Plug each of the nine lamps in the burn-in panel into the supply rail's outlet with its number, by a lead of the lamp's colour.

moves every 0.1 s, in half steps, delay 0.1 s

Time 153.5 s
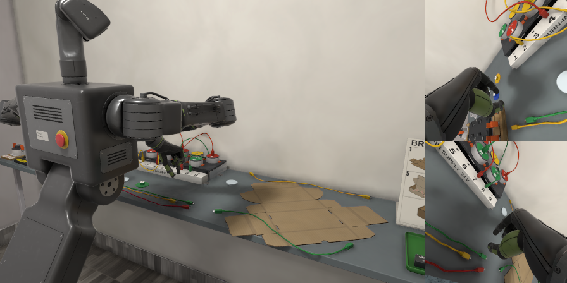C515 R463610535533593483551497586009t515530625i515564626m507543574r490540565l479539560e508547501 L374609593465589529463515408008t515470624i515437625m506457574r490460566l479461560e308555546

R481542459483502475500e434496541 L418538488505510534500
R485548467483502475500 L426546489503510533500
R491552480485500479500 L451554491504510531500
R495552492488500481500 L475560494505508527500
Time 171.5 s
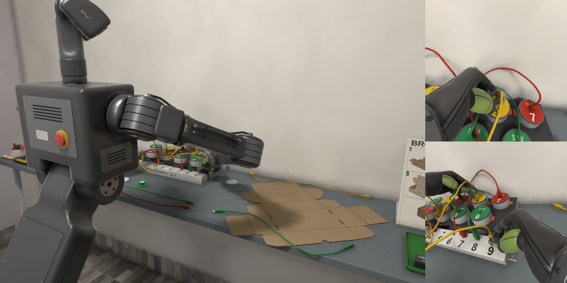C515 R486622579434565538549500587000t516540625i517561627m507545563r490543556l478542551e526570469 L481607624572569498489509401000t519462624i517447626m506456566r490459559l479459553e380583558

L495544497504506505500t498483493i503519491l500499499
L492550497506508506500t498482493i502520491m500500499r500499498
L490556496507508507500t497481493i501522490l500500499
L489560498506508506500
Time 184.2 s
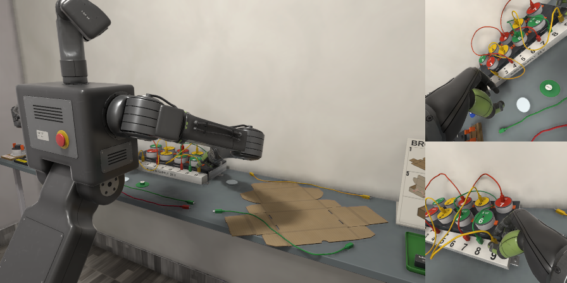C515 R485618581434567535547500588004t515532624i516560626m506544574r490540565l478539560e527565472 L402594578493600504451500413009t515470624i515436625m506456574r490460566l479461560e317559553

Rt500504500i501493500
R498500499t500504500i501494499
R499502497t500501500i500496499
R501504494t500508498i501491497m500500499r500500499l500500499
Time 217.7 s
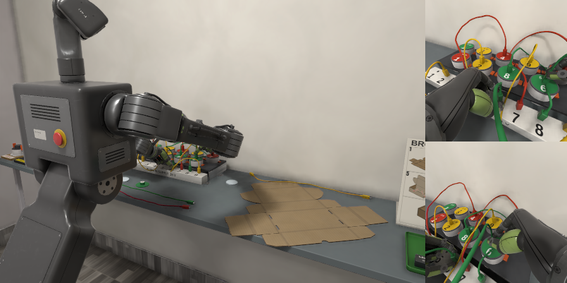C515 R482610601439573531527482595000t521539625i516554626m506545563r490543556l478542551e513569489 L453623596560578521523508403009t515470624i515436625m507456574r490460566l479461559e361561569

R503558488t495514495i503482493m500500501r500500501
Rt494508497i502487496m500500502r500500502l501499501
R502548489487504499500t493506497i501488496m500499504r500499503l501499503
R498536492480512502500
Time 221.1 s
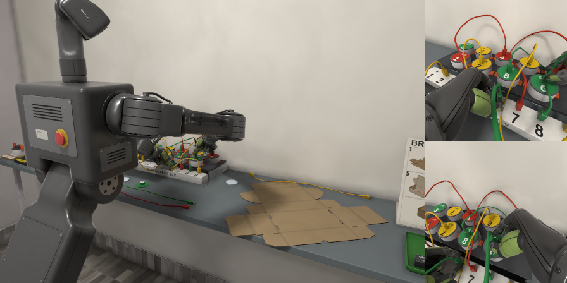C515 R481609601441575529543500590008t515530625i515564626m506544572r490540564l478540556e515557492 L454623596560578521523508403009t515470624i515436625m507456574r490460566l479461559e361561569

R498518499m500500502r500500501
R498514499i500499500m500500502l500500502
R499510497
Rl501500501
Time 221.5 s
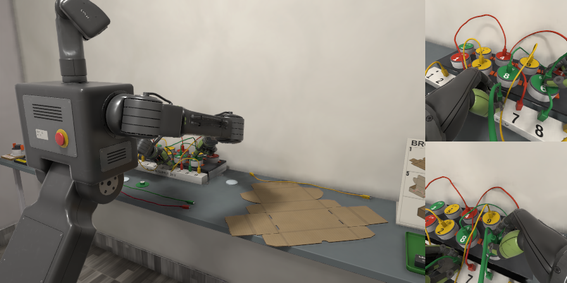C515 R481612601441576528543500590009t515530625i515564626m507544574r490540566l478540558e515558492 L454623597559578521523508403009t515470624i515436625m507456574r490460566l479461559e361561569

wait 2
Rt500506500i500496500l500499501
hold
Rt500506500i500496500
Rt500505500i501495500
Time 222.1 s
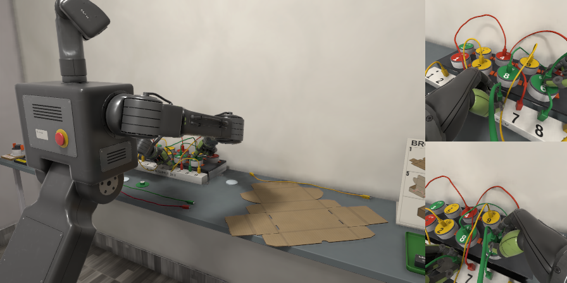C515 R481612601441576528543500590004t515533625i515561625m507544574r490540566l479539560e514559492 L454623597560578521523508403009t515470624i515436625m507456574r490460566l479461559e361561569

Rt500500499
R501500498t500504499i500498499
Rt500510497i501492497m500500498r500500499l501501498
Rt501517494i502487494m500500497r500500497
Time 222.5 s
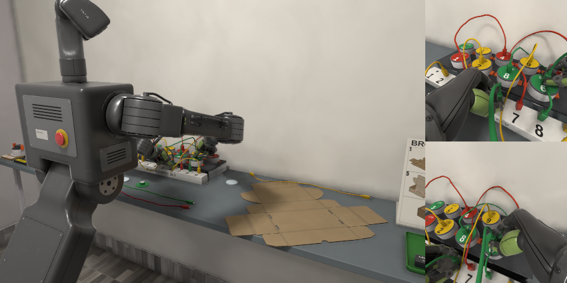C515 R481612601441576528543500590002t515534625i516559626m507544574r490540566l478539560e514559492 L454623597560578521523508403009t515470624i515436625m507456574r490460566l479461559e361561569

Rt502519493i503484494l501500497
Rm500500497r500500497l501500497
Rm500500497r500500497
R499498497m500500497l500500498
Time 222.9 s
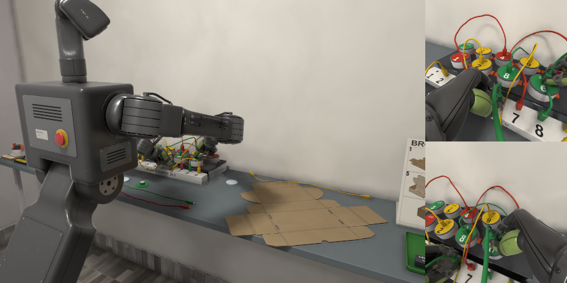C515 R481612601441576528543500590000t515537624i516558625m507544571r490540563l479539557e514559492 L454623597560578521523508403009t515470624i515436625m507456574r490460566l479461559e361561569

R499494497t501517494m500500497r500500497l500500498
R499490497
R499488497t502517494m500500497r500501497l500501498
R501486498
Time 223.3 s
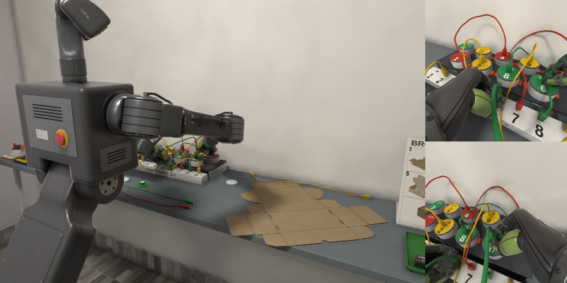C515 R481612601441576528543500590000t514537624i516558625m507544568r490540560l479540554e515558492 L454623597559578521523508403009t515470624i515436625m507456574r490460566l479461559e361561569

R501484498t504517494m500500497r500501498l500501498
R499486497
Rt504516494m500500497r500501498l500501498
hold
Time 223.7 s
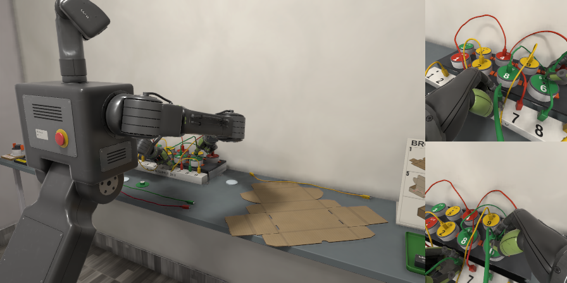C515 R481609601441575529543500590000t514537624i517559625m507544565r490541557l478541552e515557492 L454623596560578521523508403009t515470624i515436625m507456574r490460566l479461559e361561569

hold
Rm500501499r499502499
hold
hold
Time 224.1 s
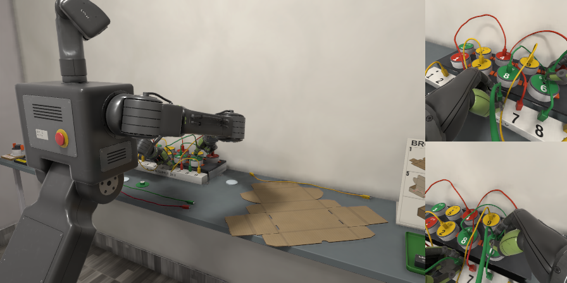C515 R481609601441576528543500590000t515537624i517559625m507544563r490542556l478541551e515557492 L454623597559578521523508403009t515470624i515436625m507456574r490460566l479461559e361561569

hold
hold
R499502497
R498504496
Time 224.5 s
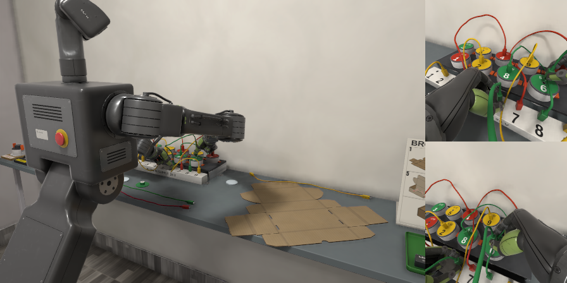C515 R481609601441576528543500590000t515537624i517559625m507545562r490543555l478542551e515557492 L454623596560578521523508403009t515470624i515436625m507456574r490460566l479461559e361561569

R498506496
R500506496e501490503
R506504494
R510500492
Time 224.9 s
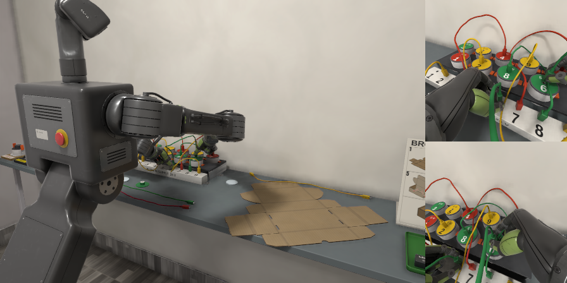C515 R481610601441576528543500590000t515537624i517559625m507545562r490543555l478542551e515557492 L454623597560578521523508403009t515470624i515436625m507456574r490460566l479461559e361561569

R511500490
R511500490
hold
hold
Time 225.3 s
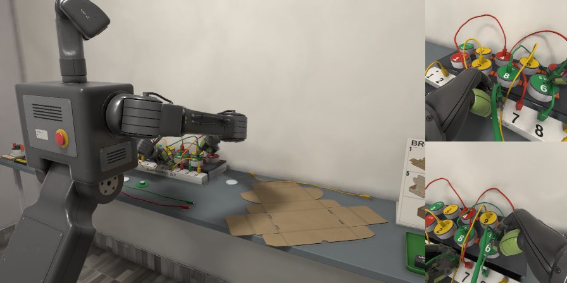C515 R484610600441576528543500590000t515537624i517559625m507545562r490543555l478542551e517557490 L454623596559578521523508403009t515470624i515436625m507456574r490460566l479461559e361561569

R492500502
R484500507
R485498505t504516494
R492496502
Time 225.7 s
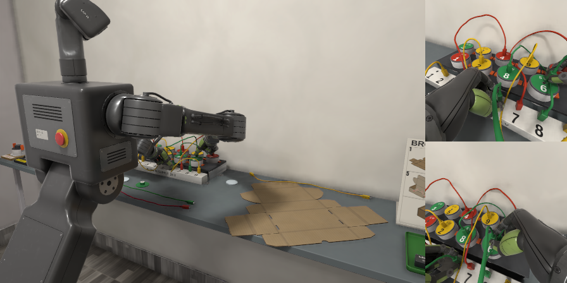C515 R482610601441575528543500590000t515537624i517559625m507545562r490543555l478542551e516557491 L454623597559578521523508403009t515470624i515436625m507456574r490460566l479461559e361561569

R496498500
hold
hold
R497500498500500493500
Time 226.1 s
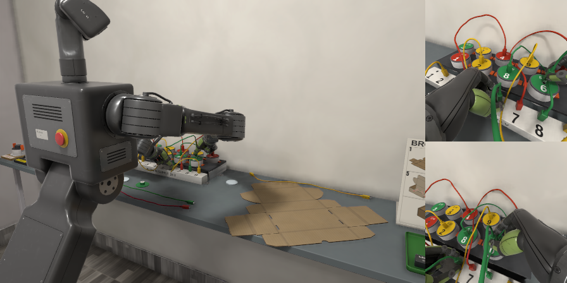C515 R481609601441576528543500590000t516537624i517559625m507545562r490543555l478542551e515556492 L454623596560578521523508403009t515470624i515436625m507456574r490460566l479461559e361561569

R494500499499500487500
R489500498497498482500
R489500498499498478500
R492502497500500481500
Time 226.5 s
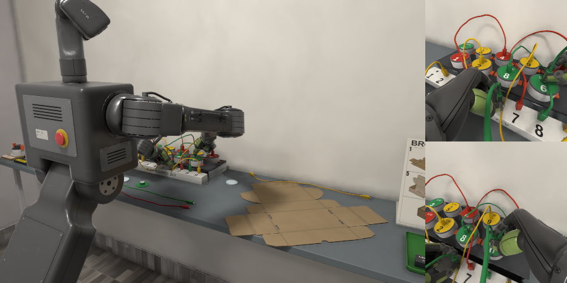C515 R480609601449582527542496591000t516537624i517559625m507545562r490543555l478542551e515554493 L454623597559578521523508403009t515470624i515436625m507456574r490460566l479461559e361561569

R497500498499500487500
hold
hold
hold
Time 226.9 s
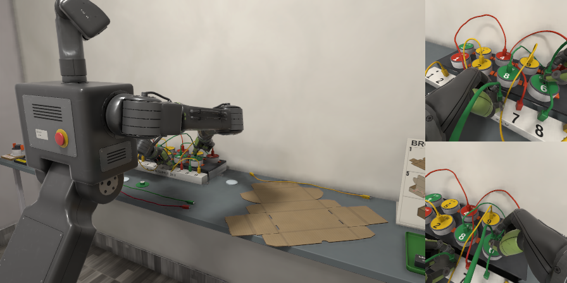C515 R480609601456586527542493591000t516537624i517559625m507545562r490543555l478542551e514552495 L454623597560578521523508403009t515470624i515436625m507456574r490460566l479461559e361561569

R497502498
hold
hold
hold
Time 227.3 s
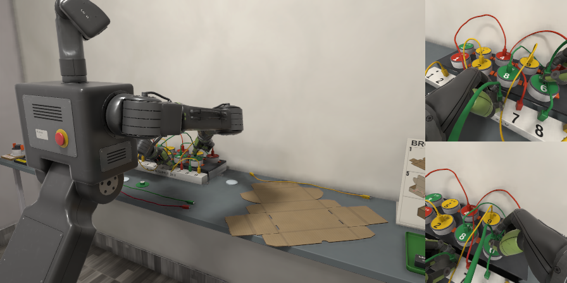C515 R480610601456586527541493591000t516537624i517559625m507545562r490543555l478542551e514552495 L454623597560578521523508403009t515470624i515436625m507456574r490460566l479461559e361561569

R501502498
hold
R501504498
R500506496
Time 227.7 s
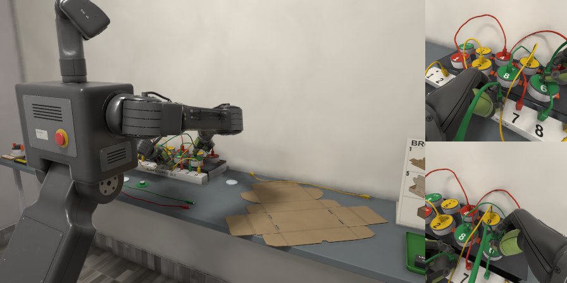C515 R480610601456586527541493591000t516537624i517559625m507545562r490543555l478542551e514552495 L454623597560578521523508403009t515470624i515436625m507456574r490460566l479461559e361561569

R500510496503496499500
R500514496504492498500
R500512496502494497500
R500510496501498498500
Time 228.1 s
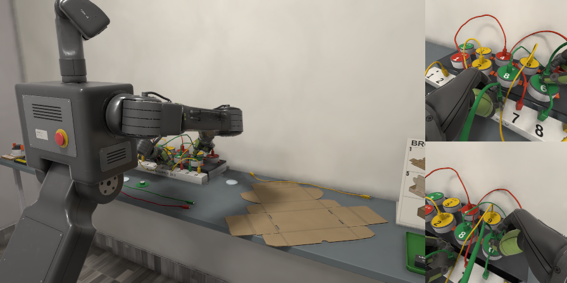C515 R480611601455585527538491592000t517538624i517559625m507545562r490543555l478542551e514553494 L454623596560578521523508403009t515470624i515436625m507456574r490460566l479461559e361561569

hold
hold
hold
hold
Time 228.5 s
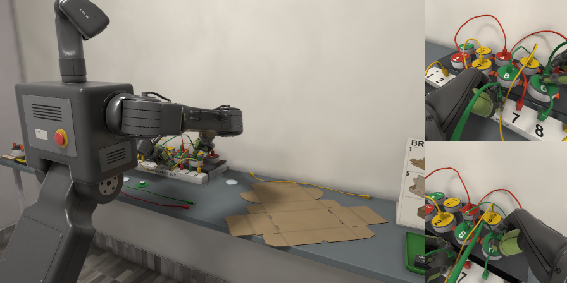C515 R480611601455585527538490592000t517538624i517559625m507545562r490543555l478542551e514553494 L454623596560578521523508403009t515470624i515436625m507456574r490460566l479461559e361561569

hold
hold
hold
R499498497e500484504
R499492497500500500500t501515495i502483493
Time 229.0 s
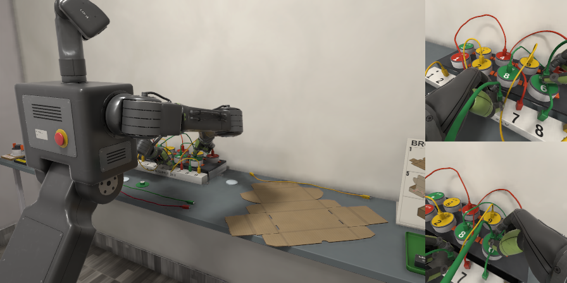C515 R480611601456585527538491592000t517538624i517559625m507545562r490543555l478542551e514553494 L454623596560578521523508403009t515470624i515436625m507456574r490460566l479461559e361561569

R497490498
R497492498
R498496496505498496500
R495500492513496491500
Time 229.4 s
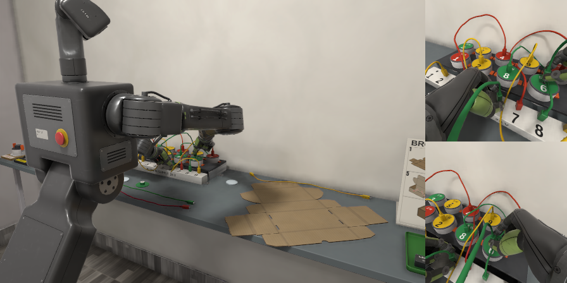C515 R480609602456585527537490592000t517537624i516558625m507545562r490543555l478542551e514551494 L454623597560578521523508403009t515470624i515436625m507456574r490460566l479461559e361561569

R492504490518494490500
R494504491521494489500
R495504492516496489500
R496502495513498491500
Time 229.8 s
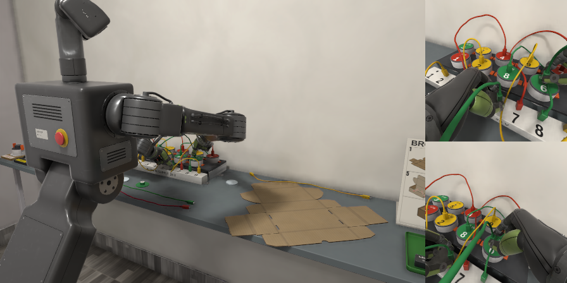C515 R479610601461584537532475591000t517537624i516558625m507545562r490543555l478542551e516557491 L454623596560578521523508403009t515470624i515436625m507456574r490460566l479461559e361561569

hold
hold
R499500497
hold
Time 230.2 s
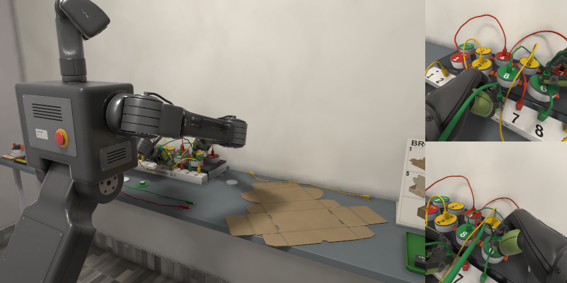C515 R478610601463584540531471591000t517537624i516558625m507545562r490543555l478542551e516561489 L454623597560578521523508403009t515470624i515436625m507456574r490460566l479461559e361561569

hold
hold
hold
hold
